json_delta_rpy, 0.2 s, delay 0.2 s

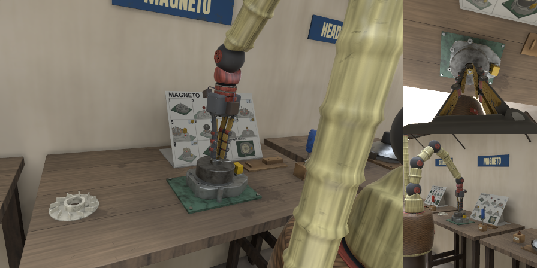R 476 206 133, 0 1 -100, 57 -82 0, 16. Base. Camera -219 340 405, 95 -11 -30, -8 -99 10

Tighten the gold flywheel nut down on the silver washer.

{"arm": {"grip": 0.20}}
